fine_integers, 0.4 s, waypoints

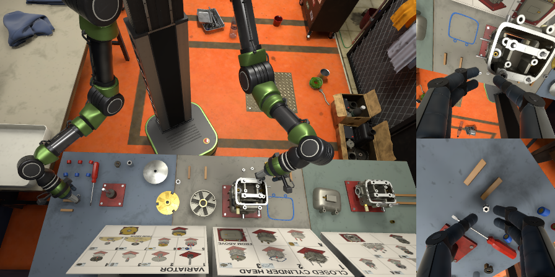R 323 -617 51, 0 0 -100, -94 -33 0, 25, tips 0 -22 145, 12 20 147, -12 20 147. L 669 73 261, 1 -1 -100, -33 -94 0, 23, tips 0 21 145, 12 -19 146, -12 -19 146. Base. Camera 740 -253 1080, -34 23 -91, 48 88 4
32275,-61686,5128,-25592,18190,-28,2517,0,-2181,14547,1152,2049,14656,-1152,2044,14673,66875,7294,26122,30931,-5288,240,2269,0,2086,14516,1152,-1888,14619,-1152,-1898,14618,0,0,0

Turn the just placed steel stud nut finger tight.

32402,-61702,5095,-25599,18194,1,2620,0,-2195,14605,1151,2083,14665,-1151,2079,14682,67879,6548,25025,31017,-5383,57,4228,0,4069,14861,1151,-1897,14614,-1152,-1958,14635,13,8,0
